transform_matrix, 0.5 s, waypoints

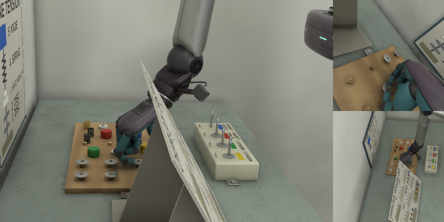R 521 126 5, 0 0 -100, 86 50 0, 10, tips 17 28 106, 18 63 108, 6 43 73, -10 40 65, -21 39 59. Base. Camera 511 1062 423, -4 -95 -30, -100 3 5
matrix: -0.504 0.864 0.000 0.521 0.864 0.504 -0.002 0.126 -0.002 -0.001 -1.000 0.005; gripper: 0.010; thumb: 0.017 0.028 0.106; index: 0.018 0.063 0.108; middle: 0.006 0.043 0.073; ring: -0.010 0.040 0.065; little: -0.021 0.039 0.059
base: 0.000 0.000 0.000

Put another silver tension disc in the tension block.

matrix: -0.504 0.864 0.000 0.521 0.864 0.504 -0.002 0.126 -0.002 -0.002 -1.000 0.028; gripper: 0.000; thumb: 0.017 0.031 0.105; index: 0.019 0.057 0.106; middle: 0.006 0.043 0.067; ring: -0.010 0.040 0.060; little: -0.021 0.039 0.054
